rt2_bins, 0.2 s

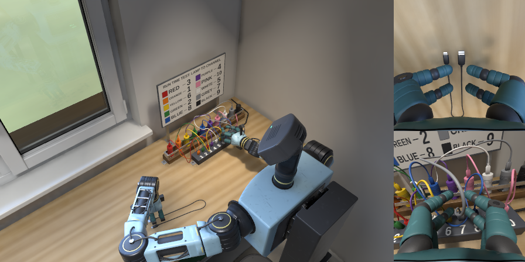R 586 -275 85, 98 -1 -19, -4 -99 -17, 18, tips 19 -17 131, 19 16 131, -19 17 130, -19 -18 131. L 440 280 41, 0 0 -100, 96 -29 0, 20, tips 19 18 109, 19 -18 109, -19 -18 109, -19 18 110. Base. Camera -267 610 1294, 55 -45 -70, -64 -77 -2

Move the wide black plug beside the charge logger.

0 127 128 129 128 128 128 213 128 128 128 128 128 128 128 128 128 128 129 128 128 128 128 128 128 128 210 128 128 128 128 128 128 128 128 128 128 128 128 128 128 128
